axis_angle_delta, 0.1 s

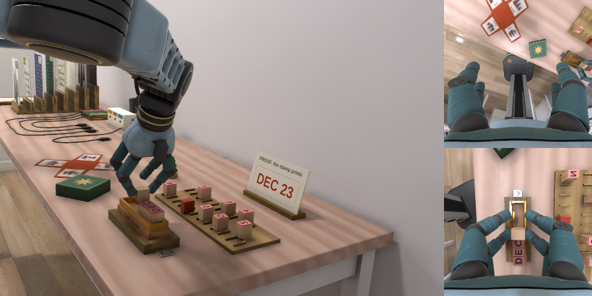R 365 -307 91, 18 40 -90, 91 -42 0, 20, tips 19 -18 131, 19 18 131, -19 19 131, -19 -19 131. L 451 11 328, 0 0 -100, 0 -100 0, 112, tips 19 66 131, 19 -66 131, -19 -66 131, -19 66 131. Camera -208 -823 348, 83 50 -24, 53 -85 6

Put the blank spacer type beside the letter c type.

right position: -0.2 -0.3 -1.5; gripper: 2.0; thumb: 0.0 0.0 0.0; index: 0.0 0.0 0.0; middle: 0.0 -0.4 -0.2; ring: 0.0 0.3 -0.2
left position: 0.0 0.0 0.0; rotation: -0.72 -0.70 -0.05 0.1
